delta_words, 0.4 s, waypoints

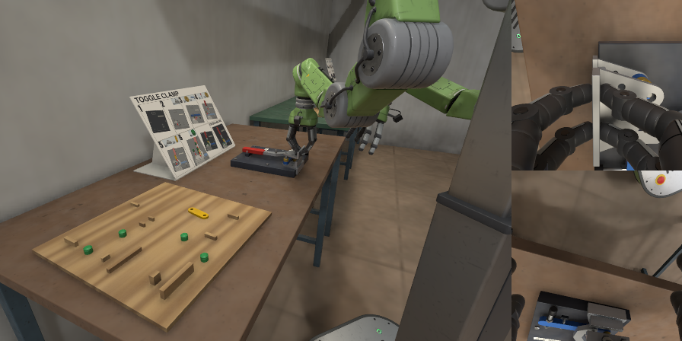R 370 280 930, -35 94 1, -2 0 -100, 126, tips 18 -74 147, 18 74 147, -18 74 147, -18 -74 147. L 161 304 908, -1 100 1, -90 -1 43, 0, tips 19 7 146, 18 -9 146, -18 -8 146, -18 8 146. Base. Camera 391, 0 39 92, 100 -1 0

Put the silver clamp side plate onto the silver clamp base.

R right 0 L down 4 near 1 tipaway 0t500478488i500532480m500530482r500468479 B500500500
